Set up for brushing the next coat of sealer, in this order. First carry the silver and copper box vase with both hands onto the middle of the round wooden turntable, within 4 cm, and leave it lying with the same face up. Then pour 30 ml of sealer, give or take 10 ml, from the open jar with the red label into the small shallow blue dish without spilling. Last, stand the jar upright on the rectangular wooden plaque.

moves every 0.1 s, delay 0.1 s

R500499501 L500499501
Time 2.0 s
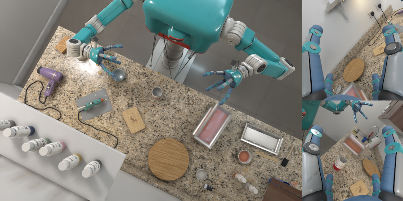C584 R452720318596507472472517406126t500427623i572500623m500572623r428500623e411763387 L563702280414507449448486585126t500573623i573500623m500427623r427500623e667741315

Ri502500499r498500499
Ri509500496r491500496
Ri512500494r488500494
Ri520500487r480500487
hold
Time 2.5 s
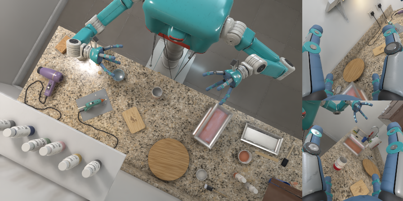C584 R452720318596507472472517406126t500427623i582500619m500572623r418500619e411763387 L563702280414507449448486585126t500573623i573500623m500427623r427500623e667741315

hold
Ri506500496r494500496
hold
hold
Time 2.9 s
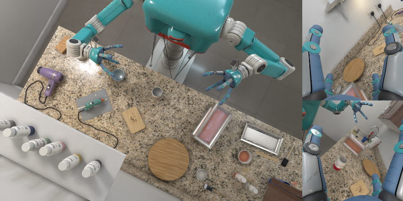C584 R452720318596507472472517406126t500427623i595500609m500572623r405500609e411763387 L563702280414507449448486585126t500573623i573500623m500427623r427500623e667741315

R501496501 L501496501
R501490501e501493499 L501490501e495500495
R501482501e502485499 L501482501e492496492
R500476500e502479498 L500476501e492489492
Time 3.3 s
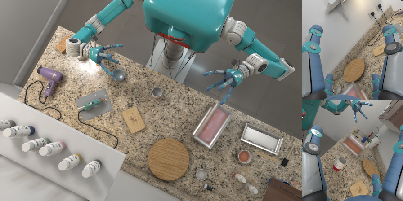C584 R452719318596507472472517406126t500427623i596500608m500572623r404500608e411762386 L563701280414507449448486584126t500573623i573500623m500427623r427500623e666740314

R500473501e502477497 L500473501e494483493
R500474501e501478498 L500475500e495483495
R500478501e501480499 L501478500e496484497
R500480501e501481500 L501479501e497485498
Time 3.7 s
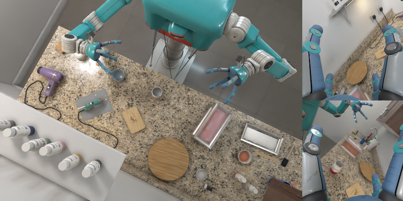C584 R452707318596507472472517406126t500427623i596500608m500572623r404500608e412752385 L563689280414507449448486585126t500573623i573500623m500427623r427500623e663734311

R500481501e502482500 L500480501e497486498
R500479500e501481500 L500480501e496485498
R501479500e501481500 L500480501e496485498
R501480501e501481500 L500480501e496486498
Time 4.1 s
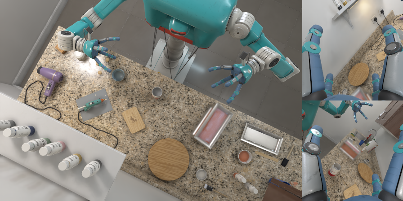C584 R452699318596507472472517406126t500427623i596500608m500572623r404500608e412744385 L563681280414507449448486585126t500573623i573500623m500427623r427500623e662727310

R500486501e502485502 L500485501e496491500
R500492501 L501492501e495498499
Le498501500
hold
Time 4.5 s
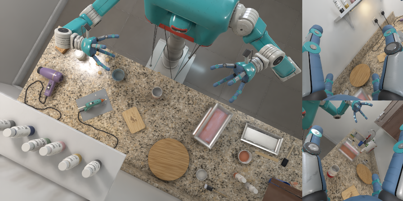C584 R452694318596507472472517406126t500427623i596500608m500572623r404500608e413737386 L563676280414507449448486585126t500573623i573500623m500427623r427500623e660723309

L500497500
hold
hold
Ri497500502r503500502
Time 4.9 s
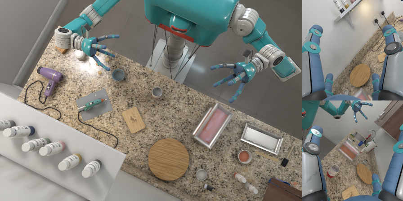C584 R452694318596507472472517406126t500427623i596500608m500572623r404500608e413738386 L563676280414507449449486585126t500573623i573500623m500427623r427500623e660723309

Ri490500508r510500508
Ri483500512r517500512
Ri480500512r520500512
hold
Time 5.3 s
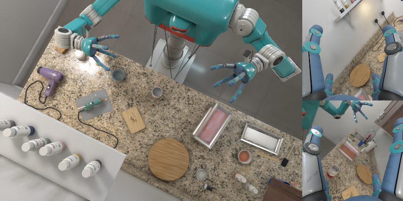C584 R452694318596507472472517406126t500427623i585500617m500572623r415500617e413738386 L563676280414507449449486585126t500573623i573500623m500427623r427500623e660723309

hold
hold
hold
L496505496502498500500t500497500i496500500m500504500r504500500
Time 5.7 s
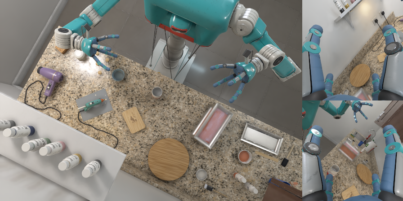C584 R452694318596507472472517406126t500427623i573500623m500572623r427500623e413737386 L563676280414507449449486585126t500573623i573500623m500427623r427500623e660723309

L491512491506496499500t500488500i488500500m500512500r512500500
R500499500 L486520487509494499500t500488500i488500500m500512500r512500500e496491494
L482526484511492499500t500490500i489500500m500511500r511500500e498485493
L479531483513490498500t500494500i489500500m500511500r511500500e496480489
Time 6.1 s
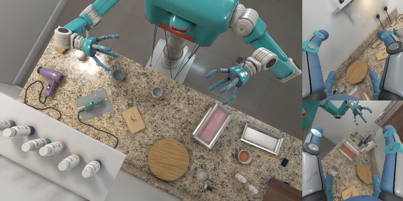C584 R452694318596507472472517406126t500427623i573500623m500572623r427500623e413737386 L558683275418513444443478579109t500561623i561500623m500439624r439500624e659721307

L478535482514489498500t500495500i489500500m500511500r511500500e485489482
L477536482514489498500t500495500i489500500m500511500r511500500
L477537482515489499500t500494500i489500500m500511500r511500500
L478536481515488499500t500493500i489500500m500511500r511500500
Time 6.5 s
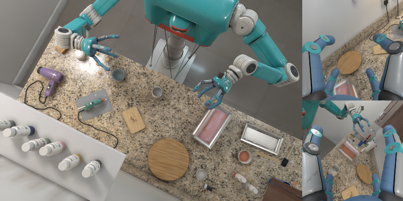C584 R452694318596507472472517406126t500427623i573500623m500572623r427500623e413737386 L549699267428528436431465563089t500554624i548500623m500452623r452500623e653717300

L479536482514488499500t500492500i488500500m500512500r512500500
L479536483513487499500t500491500i488500500m500512500r512500500
L480535483512486500500t500491500i489500500m500511500r511500500
L481534483512486500500t500489500i494500500m500506500r506500500
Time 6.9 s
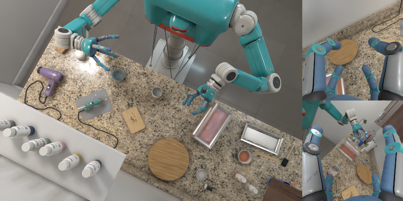C584 R452694318596507472472517406126t500427623i573500623m500572623r427500623e413737386 L540715259441542431420455541066t500544624i535500624m500465624r465500624e637725291

L483533484511486500500t500488500i496500500m500504500r504500500
L484533485510485501500t500497499i494500498m500506498r506500498
L485532485509484501500t500489496i481500493m500519493r519500493
L487531486508483501500t500496499i496500499m500504499r504500499
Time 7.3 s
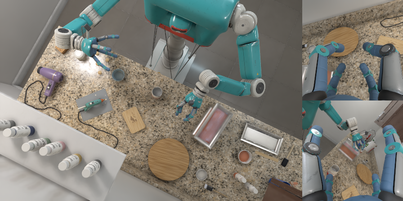C584 R452694318596507472472517406126t500427623i573500623m500572623r427500623e413737386 L533731251456553427415450515048t500534623i528500623m500472623r472500623e623733288

L487530487508483501500t500488497i488500496m500512496r512500496e472509498
L488529488507483501500t500501502i510500503m500490503r490500503e477498495
L489529488507483502500t500502502e479493494
L490528488506483502500e479490494
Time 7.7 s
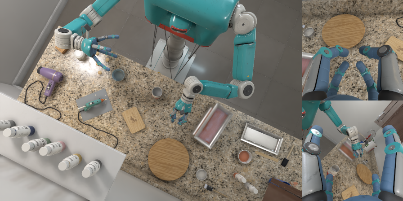C584 R452694318596507472472517406126t500427623i573500623m500572623r427500623e413738386 L528743246472560425415449490031t500525621i519500620m500481620r481500620e611737287

L490529488506483501500e477489494
L489533486507483501500e476488494
L490538483507485502500e476488495
L492540480505488501500e480488496
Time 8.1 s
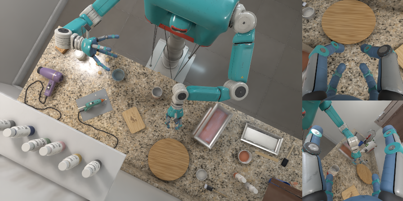C584 R452694318596507472472517406126t500427623i573500623m500572623r427500623e413737386 L523759239492568427423449461045t500529623i529500623m500471623r471500623e601732285

L495540480503492501500e482488497
L498535482502495501500e486490498
L499529484e488493499
L500524488e490499500
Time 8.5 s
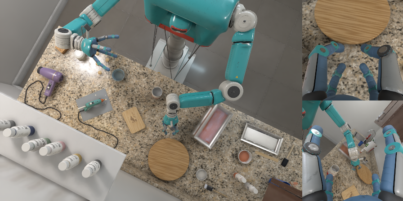C584 R451694318596507472472517406126t500427623i573500623m500572623r427500623e413737386 L522774231499570429428450451045t500529623i529500623m500471623r471500623e593727283

L500517491
L500509496
L501502499
hold
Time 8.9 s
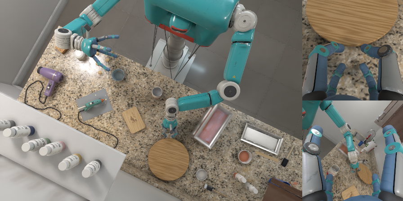C584 R452694317596507472472517406126t500427623i573500623m500572623r427500623e413737386 L521783227499571429429450451045t500529623i529500623m500471623r471500623e590727284

hold
hold
hold
L500497502
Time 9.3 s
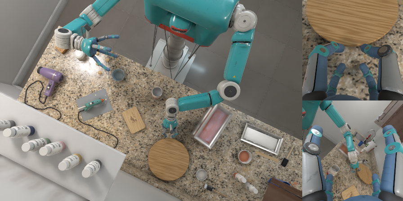C584 R452694318596507472472517406126t500427623i573500623m500572623r427500623e413737386 L521783227499571429428450451045t500529623i529500623m500471623r471500623e590728284

hold
L501497501
hold
hold
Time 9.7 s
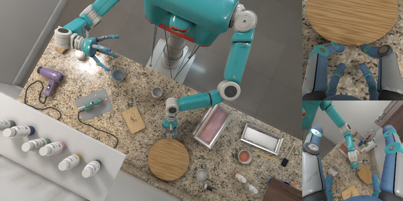C584 R452694318596507472472517406126t500427623i573500623m500572623r427500623e413737386 L522782227499571429428450451045t500529623i529500623m500471623r471500623e590727284

hold
L500504495
L500509487e491500501
L500513482e487497501
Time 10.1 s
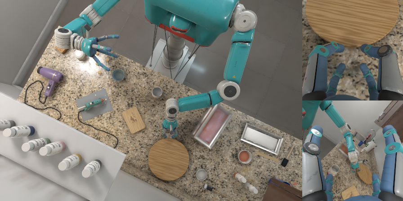C584 R452694318596507472472517406126t500427623i573500623m500572623r427500623e413737386 L522784225499571429428450451045t500529623i529500623m500471623r471500623e590728284

L500511479
L500507479
L501501481
L501501484
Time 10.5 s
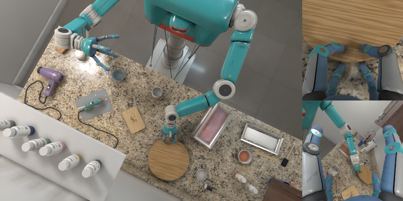C584 R452694318596507472472517406126t500427623i573500623m500572623r427500623e413737386 L521787217499571429428450451044t500529623i529500623m500471623r472500623e584727285

L501500488m500499501r499500501
L500500494
L501500498m500498501r498500501
hold
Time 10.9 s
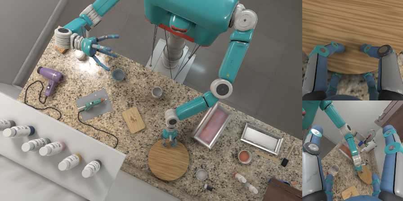C584 R452694318596507472472517406126t500427623i573500623m500572623r427500623e413737386 L521788212499571429428450451044t500529623i529500623m500472623r472500623e581727285

Lt500495500i496500501m500503501r503500501
Li496500500m500504500r504500500
Lt500494500i495500500m500499500r505500500
Lt500494500i499500500m500499500r501500500
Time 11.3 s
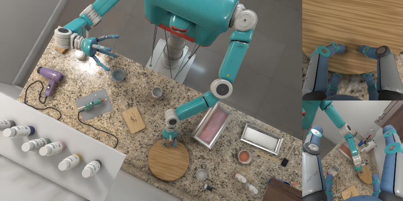C584 R452694318596507472472517406126t500427623i573500623m500572623r427500623e413737386 L521788212499571429428450451038t500525624i528500623m500474623r474500623e581727285

Lt500494500
Lt500494497i491500497m500508497r509500497
Lt500483491i477500489m500524489r524500488
Lt500474484i466500479m500535479r536500478
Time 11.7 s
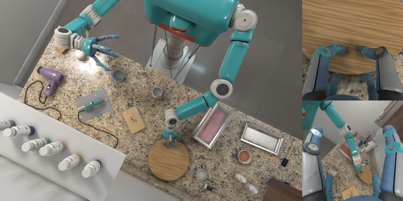C584 R452694318596507472472517406126t500427623i573500623m500572623r427500623e413737386 L521787212499570429428450452036t500523624i526500623m500474622r475500623e581727285

Lt500473483i463500476m500536477r537500475
Li466500478m500534478r535500476
Lt500477487i467500480
Lr534500477
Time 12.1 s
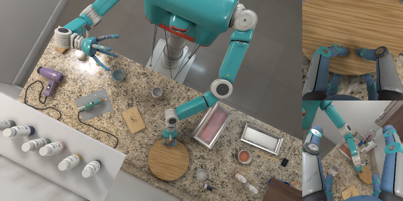C584 R452694318596507472472517406126t500427623i573500623m500572623r427500623e413737386 L521787211499568427428448453028t500519621i522500621m500478621r478500622e581727285

hold
L501502503
L501502506
L501502511
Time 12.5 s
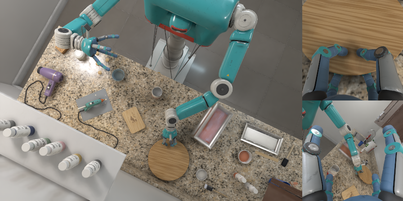C584 R452694318596507472472517406126t500427623i573500623m500572623r427500623e413737386 L521787212499568426428448453028t500519621i521500620m500478621r478500622e581727286

L500502517505501500500
L499502521505502500500
L499502525505502500500
L500502528505502500500
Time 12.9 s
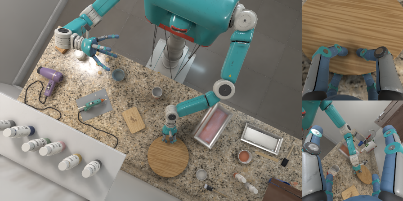C584 R452694318596507472472517406126t500427623i573500623m500572623r427500623e413737386 L521787216498568426428448454028t500519621i521500620m500478621r478500622e584728285

L500502531505503500500
L500502532505504499500t500479488i469499481m499534478r535499476
L501502531505505499500
L502502529505504500500
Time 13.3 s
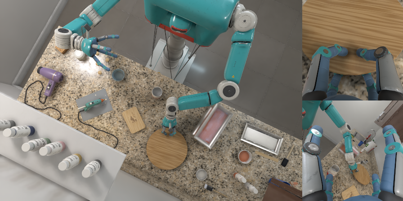C584 R452694318596507473472517406126t500427623i573500623m500572623r427500623e413737386 L520787229494568427425448458028t500519621i521500620m500478621r478500622e590728284

L502502526505504500500
L501502523505503499500
L501502520505503499500t500479489i469499482m499534477r535499476
L501502518505503499500
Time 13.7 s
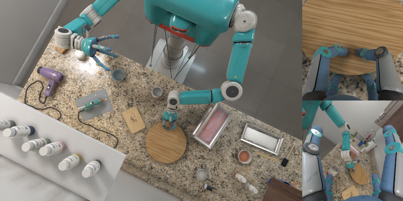C584 R452694318596507472472517406126t500427623i573500623m500572623r427500623e413737386 L520787237490567427423448462028t500519621i521500620m500478621r478500622e594729284

L502502515505502499500
L502502512505502499500t500484492i476499487m499527484r528499483
Lt500494498i491500497m500510496r511500496
L502502505t500501500i501500500m500499500r499500500
